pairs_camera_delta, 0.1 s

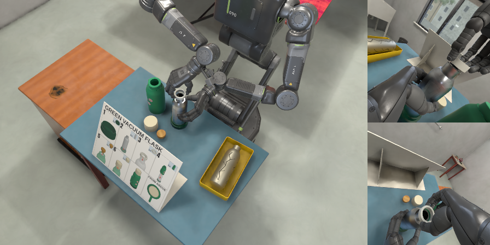R -17 -116 1180, -3 48 87, -97 19 -14, 40, tips 15 16 124, 21 70 126, 4 71 126, -13 63 121, -27 65 109. L -19 -60 1282, -96 23 17, -11 -85 51, 59, tips 15 -10 124, 20 -83 125, 4 -84 125, -12 -84 122, -28 -81 109. Base. Camera 1926, 2 -51 -86

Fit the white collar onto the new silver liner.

R: position x=+1 y=+0 z=+1 rotation rx=-0.1 ry=-0.2 rz=+0.1 grip=-15 thumb thumb_x=+2 thumb_y=+22 thumb_z=-4 index index_x=+0 index_y=-12 index_z=-3 middle middle_x=+1 middle_y=-8 middle_z=-3 ring ring_x=+0 ring_y=+0 ring_z=+0 little little_x=+0 little_y=+0 little_z=+0 | L: position x=+0 y=+0 z=+0 grip=-15 thumb thumb_x=+1 thumb_y=-26 thumb_z=-4 index index_x=+0 index_y=+11 index_z=-1 middle middle_x=+1 middle_y=+10 middle_z=-2 ring ring_x=+0 ring_y=+4 ring_z=+0 little little_x=+0 little_y=+0 little_z=+0 | base forward=+0 left=+0 turn_left=+0.0
